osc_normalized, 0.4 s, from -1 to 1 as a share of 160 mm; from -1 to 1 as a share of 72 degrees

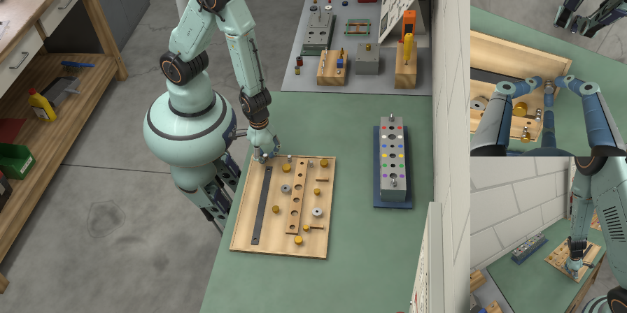R 246 -129 33, -1 0 -100, 21 98 0, 25, tips 0 -21 146, 17 10 146, -17 10 146. Base. Camera 614 -1221 1270, -27 63 -72, 96 23 -16

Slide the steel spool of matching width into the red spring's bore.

[0.000, 0.000, -0.007, 0.000, 0.000, 0.000, 0.80, 0.000, 0.039, 0.000, -0.023, -0.011, 0.000, 0.022, -0.008, 0.000, 0.000, 0.000, 0.000]
